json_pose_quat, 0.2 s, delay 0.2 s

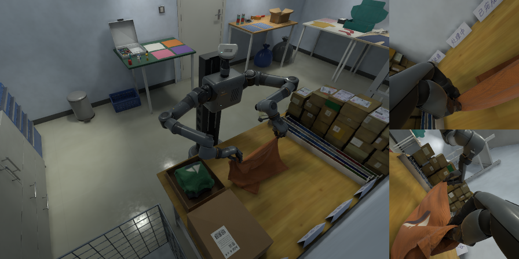R 545 -257 174, 43 46 -78, 5 85 52, 0, tips 15 40 124, 24 52 125, 6 53 125, -13 48 121. L 550 69 202, -6 21 -98, -98 -21 2, 0, tips 15 -38 124, 24 -52 125, 6 -52 125, -13 -47 121. Base. Camera 1048 -860 1103, -63 38 -68, 52 85 0
{"right": {"position": [0.545, -0.257, 0.174], "rotation": [0.208, 0.084, 0.939, 0.261], "gripper": 0.000, "thumb": [0.015, 0.040, 0.124], "index": [0.024, 0.052, 0.125], "middle": [0.006, 0.053, 0.125], "ring": [-0.013, 0.048, 0.121]}, "left": {"position": [0.550, 0.069, 0.202], "rotation": [0.063, -0.771, 0.626, 0.092], "gripper": 0.000, "thumb": [0.015, -0.038, 0.124], "index": [0.024, -0.052, 0.125], "middle": [0.006, -0.052, 0.125], "ring": [-0.013, -0.047, 0.121]}, "base": [0.000, 0.000, 0.000]}

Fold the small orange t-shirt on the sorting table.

{"right": {"position": [0.495, -0.256, 0.132], "rotation": [0.149, 0.093, 0.955, 0.237], "thumb": [0.021, 0.072, 0.109], "index": [0.022, 0.032, 0.116], "middle": [0.006, 0.043, 0.120]}, "left": {"position": [0.500, 0.069, 0.161], "rotation": [0.029, -0.781, 0.609, 0.133], "thumb": [0.021, -0.068, 0.110], "index": [0.023, -0.033, 0.117], "middle": [0.006, -0.043, 0.120], "ring": [-0.012, -0.047, 0.121]}}
